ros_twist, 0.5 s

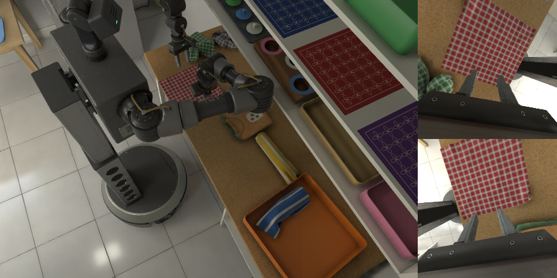R 401 -77 965, 2 26 -96, 99 -13 -1, 44. L 437 127 965, -6 -28 -96, -99 -11 9, 45. Base. Camera -63 -752 2175, 27 35 -90, 82 -57 2

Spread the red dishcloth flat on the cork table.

right_twist: {linear: {x: 0.049, y: 0.009, z: 0.002}, angular: {x: -0.04, y: -0.01, z: 0.01}}
right_gripper: {position: 0.044}
left_twist: {linear: {x: 0.035, y: -0.030, z: 0.003}, angular: {x: 0.06, y: -0.16, z: -0.43}}
left_gripper: {position: 0.045}
cmd_vel: {linear: {x: 0.000, y: 0.000}, angular: {z: 0.000}}
